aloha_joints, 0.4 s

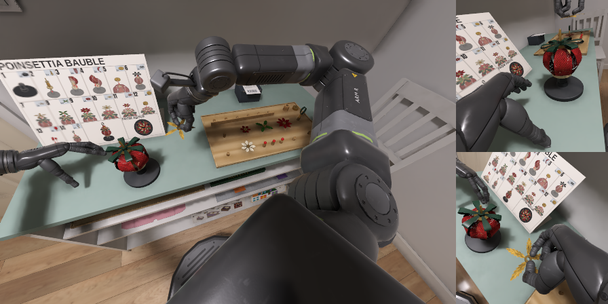R joints 114 65 -95 131 76 -70 74, 423 -187 981, -6 22 -97, 100 1 -6, 3, tips 18 32 106, 19 55 109, 6 44 68, -10 41 61, -22 40 55. L joints 67 21 -43 50 106 -86 -49, 563 85 861, -36 -39 -85, -31 91 -29, 96, tips 15 12 123, 21 -106 124, 4 -106 125, -13 -107 122, -28 -104 102. Torso joints 230. Base. Head -43 49. Camera 99 -54 1309, 40 -44 -80, -67 -74 7
[1.170, 0.362, -0.756, 0.881, 1.848, -1.499, -0.847, 1.00, 0.015, 0.012, 0.123, 0.021, -0.106, 0.124, 0.004, -0.106, 0.125, -0.013, -0.107, 0.122, -0.028, -0.104, 0.102, 1.984, 1.138, -1.659, 2.287, 1.322, -1.223, 1.290, 0.03, 0.018, 0.032, 0.106, 0.019, 0.055, 0.109, 0.006, 0.044, 0.068, -0.010, 0.041, 0.061, -0.022, 0.040, 0.055, 0.230, 0.000, 0.000, 0.000, -0.742, 0.855]

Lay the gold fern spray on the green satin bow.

[1.169, 0.365, -0.755, 0.889, 1.849, -1.499, -0.842, 1.00, 0.015, 0.012, 0.123, 0.021, -0.106, 0.124, 0.004, -0.106, 0.125, -0.013, -0.107, 0.122, -0.028, -0.104, 0.102, 1.969, 0.793, -1.640, 2.076, 1.334, -1.207, 1.348, 0.00, 0.018, 0.032, 0.105, 0.020, 0.051, 0.107, 0.006, 0.044, 0.069, -0.011, 0.041, 0.061, -0.021, 0.040, 0.055, 0.229, 0.000, 0.000, 0.000, -0.742, 0.855]
